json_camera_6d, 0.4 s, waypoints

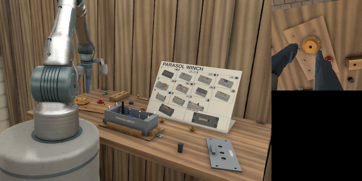R -281 4 1385, -4 96 27, 82 -12 55, 56. Base. Camera 465, 4 -96 -27
{"arm": {"position": [-0.281, 0.004, 1.385], "rotation": [-0.566, -0.243, 0.788, 0.824, -0.124, 0.553], "gripper": 0.056}, "base": [0.000, 0.000, 0.000]}

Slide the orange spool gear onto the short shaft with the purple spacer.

{"arm": {"position": [-0.282, 0.042, 1.394], "rotation": [-0.332, -0.266, 0.905, 0.943, -0.059, 0.329], "gripper": 0.056}, "base": [0.000, 0.000, 0.000]}
